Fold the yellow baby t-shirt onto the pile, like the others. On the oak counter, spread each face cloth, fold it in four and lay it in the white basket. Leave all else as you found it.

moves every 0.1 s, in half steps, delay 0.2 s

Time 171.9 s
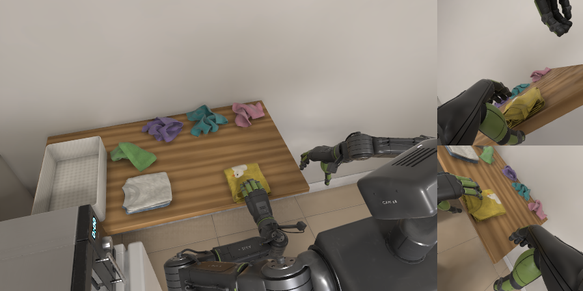C545 R574712427500600500433500574084t515497625i521596626m504597625r487597621l472596607e667675412 L524733421480564574516577438073t515497624i521409625m504409625r488409622l473407608e469705338

L499514502
L499512502
L500512500
L501512498
L501512498
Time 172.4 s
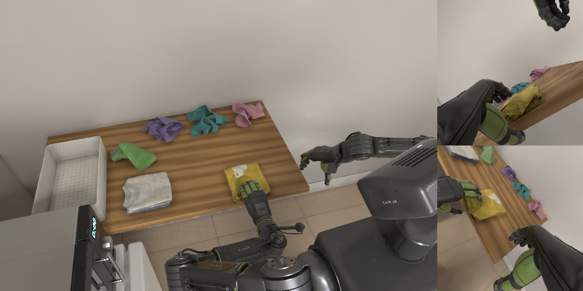C545 R574712427500600500433500574084t515497625i521596626m504597625r487597621l472596607e667675412 L523736422480564574517577438073t515497624i521409625m504409625r488409622l473407608e469706338

L501514498
L501514498
L501512498
L501512498
L501514498
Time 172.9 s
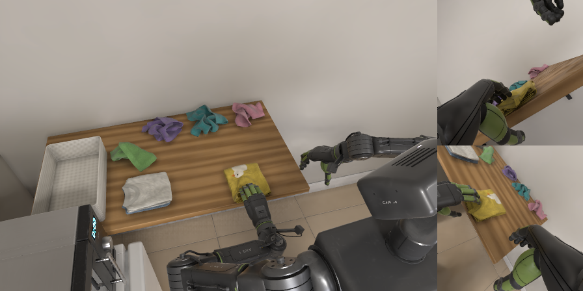C545 R574712427500600500433500574084t515497625i521596626m504597625r487597621l472596607e667675412 L523740422480564574516577438073t515497624i521409625m504409625r488409622l473407608e470707338

L499514497
L499512497
hold
hold
Lm500501501
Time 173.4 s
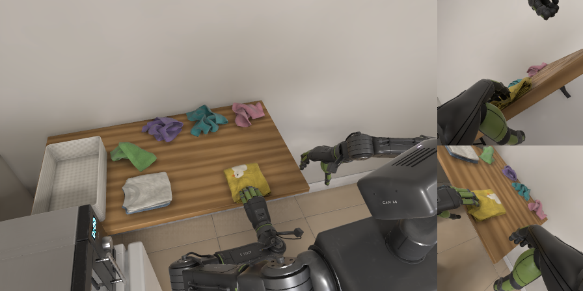C545 R574712427500600500433500574084t515497625i521596626m504597625r487597621l472596607e667675412 L523744422480564574516577438074t515497624i521408625m504408625r488408621l473407608e471709337

hold
Li500502500
Lm500502500r500501500
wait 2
L502500492
L504500486
L503500483e500500500
L504498482
L506498483
L506500483
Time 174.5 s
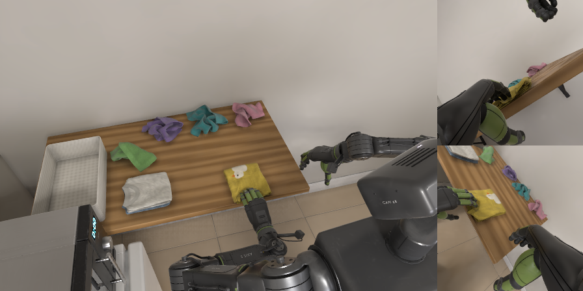C545 R574712427500600500433500574084t515497625i521596626m504597625r487597621l472596607e667675412 L524744419480564574516577438073t515497624i521409625m504409626r488409621l473407608e471709337

L505498484m499501499
L505498484
L505498484
L506498483m500501500
L506498483i500501501
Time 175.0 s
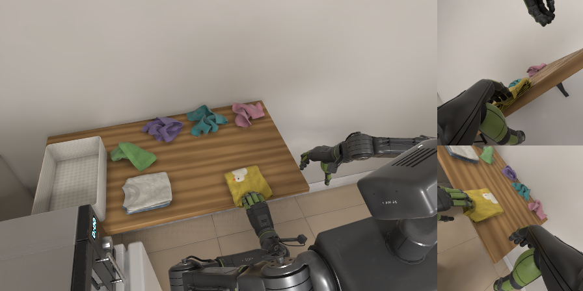C545 R574712427500600500433500574084t515497625i521596626m504597625r487597621l472596607e667675412 L525744416480564574517577438073t515497624i521409625m504409625r488409621l473407608e471710335

L505498484m501500500
L502498489i500499500
hold
hold
hold
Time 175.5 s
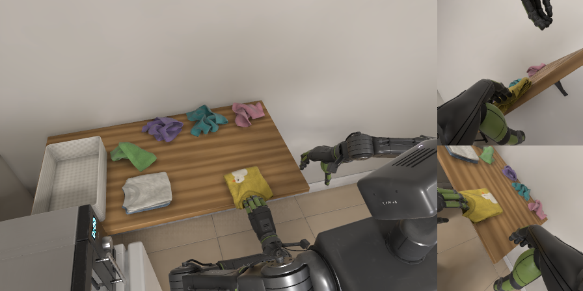C545 R574712427500600500433500574084t515497625i521596626m504597625r487597621l472596607e667675412 L527744411480564574516576438072t515497624i521410626m504410625r488409621l473407608e471711333

hold
L499486497509498501500t500506500i500494500m500493501r500494500l500495498
L499474495517498503500t500507500i500493500m500492501r500492500l500494497e502500504
L497476493517498506500e502500504
L498482496517498506500e505504503
L499492502518498504500
